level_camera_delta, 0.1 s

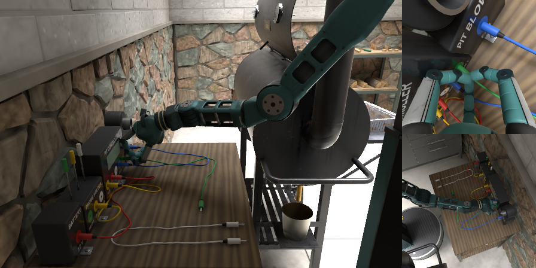R -225 435 888, -56 82 6, 82 57 -2, 0, tips 0 -3 134, 9 5 139, -9 5 139. Base. Camera 1354, -1 37 93, 100 2 0

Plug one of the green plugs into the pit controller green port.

R491500500500500500527t500518483i469482461m531482461 B500500500
